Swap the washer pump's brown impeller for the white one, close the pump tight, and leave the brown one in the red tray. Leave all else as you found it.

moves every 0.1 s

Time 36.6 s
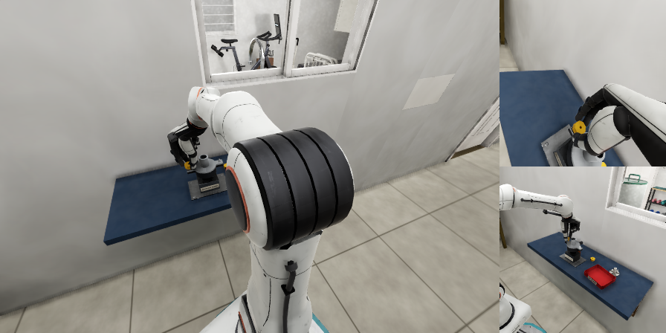C539 R440614396500600500422500562024t521543678i535589679m509589679r486557594l469556584e508532285

Rt501504498i499498498m500499498r500500499l501500499
Rt502510495i498496497m499496496r500500496l501500496
Rt502516494i498493497m499493496
Rr500500496l501501496
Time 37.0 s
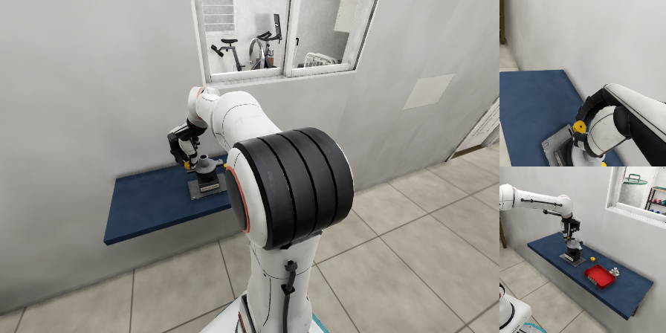C539 R440614396500600500422500562023t522545676i534590678m508589677r486557590l470556581e508532285

R500497500i499491497r500500496l501501496
R501496500r500501496
R501497499r500501496l500501497
Ri498491498r500501496l500501497
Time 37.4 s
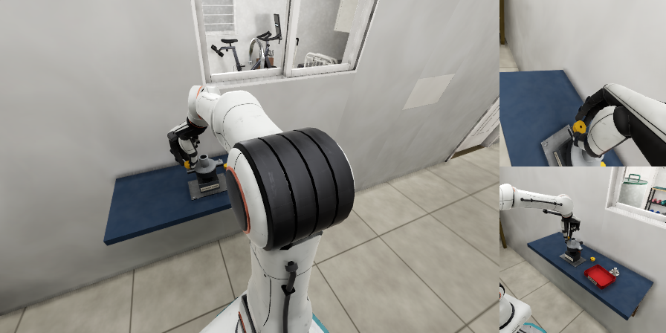C539 R440613396500600500422500562023t522544676i534589678m508588677r486558585l470558576e508532285

hold
Rt501515496r500501496l500501497
R500498500
R500493500
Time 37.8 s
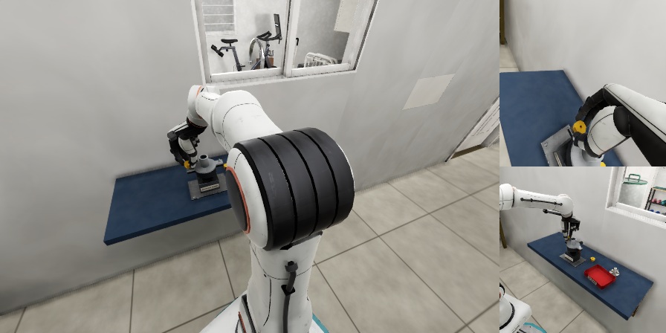C539 R440613396500600500422500562023t522544676i534589678m508588677r486559581l469559573e508532285

R500487500t500515496r499502498l500501499
R499481501500502500500
R495480504500504500500
R487489510500505500500
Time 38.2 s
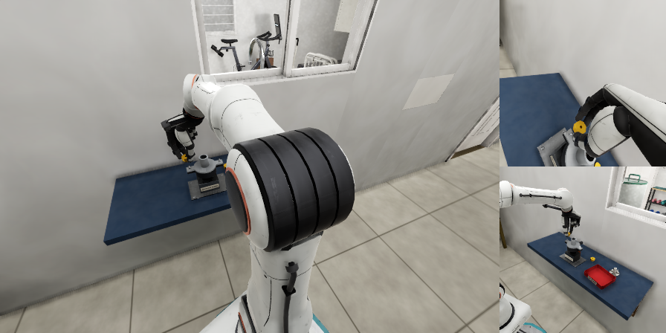C539 R438605397500600500424500565023t521544676i534589678m508588677r486560579l469560572e508532285

R480503516500507500500
R476519521500511500500
R473530523500515500500
R473537522501516501500
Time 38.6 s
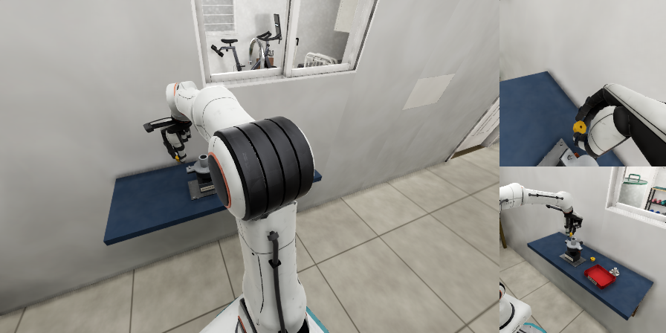C539 R427615407501600498437502578023t521544676i534589678m508588677r486560579l469560572e502534294

R475541520502517501500
R478543518502516501500
R480545516502515501500
R485542511502512500500
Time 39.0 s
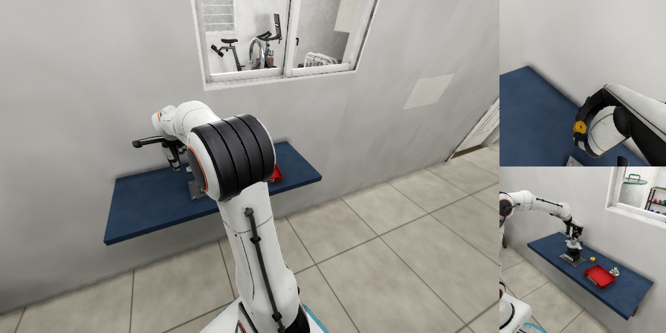C539 R418635414500600499458501591023t521544676i534589678m508588677r486560579l469560572e493538304

R491538506502509500500
R497528503
R500517501
R501507499
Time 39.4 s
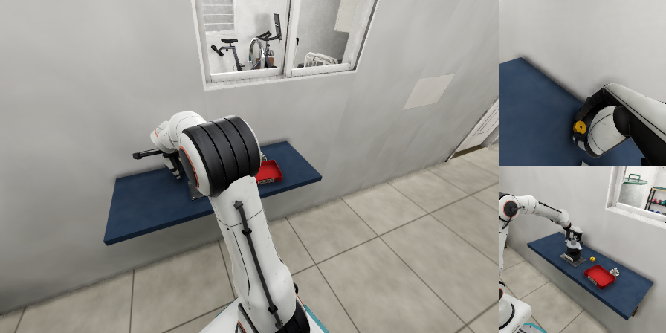C539 R416645416501600500463500593023t521544676i534589678m508588677r486560579l469560572e489541309

R501502499
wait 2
Rt501512497i499493498m500495498
Rt500504499i500497499m500498499
R500498499t500499500i500501500m500501500
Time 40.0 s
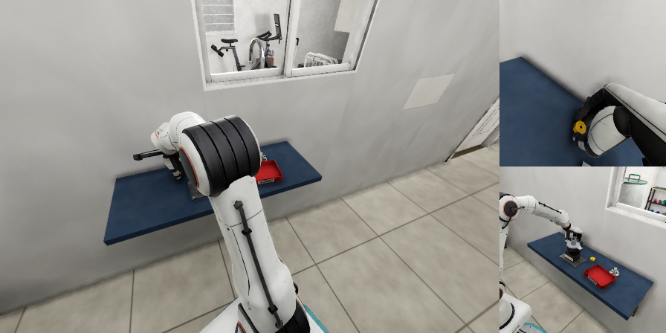C539 R416646416500600500463500593024t520544676i534589678m508589677r486560579l469560572e489541309

Rt500499500m500501500
Rt500499500i500502500m500502500
R501499500t500498500i500502500m500502500
Rt500495500i500506500m500506500r500499501l500499501
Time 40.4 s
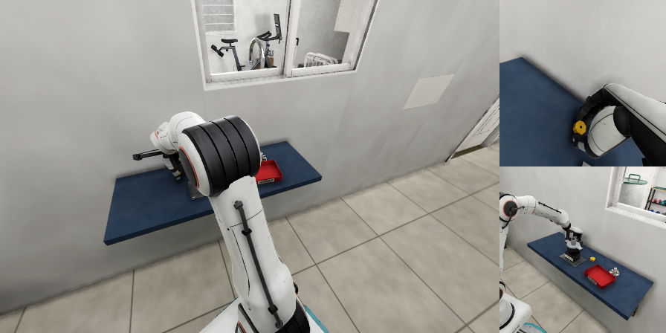C539 R416645416500600500463500593028t520542676i534591678m508591678r486560579l469560572e489541309

Rt501492500i500508500m500508500r500500505l501497504
Rr500498505l502496506
Rr500498510l500499506
R501495499t500497500i500503500m500503500l500499504
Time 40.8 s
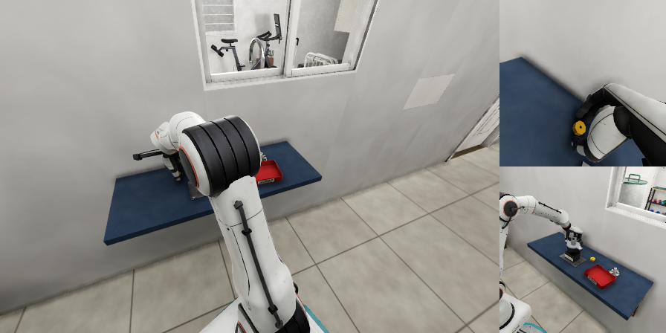C539 R416645416500600500463500593043t521534676i534599678m508599678r486558586l469556578e489541309

R501488499t500497501m501503501r500499506
R502477499r500500503l501500502
R504464499m500501500r500500503l501500502
R508455497l501500502
